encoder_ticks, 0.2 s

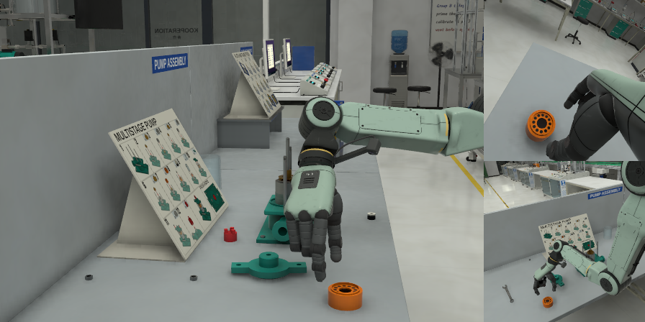R joints -12 7 90 36 -87 -59, 475 218 71, -16 3 -99, 25 97 -1, 46, tips 19 12 149, 19 101 150, 8 52 90, -13 48 80. Torso joints 828. Base. Camera 432 1219 448, 18 -96 -20, -98 -18 -1
1915,2125,3070,2462,1058,1373,46,19,12,149,19,101,150,8,52,90,-13,48,80,828,0,0,2048

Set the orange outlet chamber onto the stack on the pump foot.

1906,2101,3067,2470,1086,1363,46,19,12,149,19,101,150,8,53,89,-13,48,79,828,0,0,2048
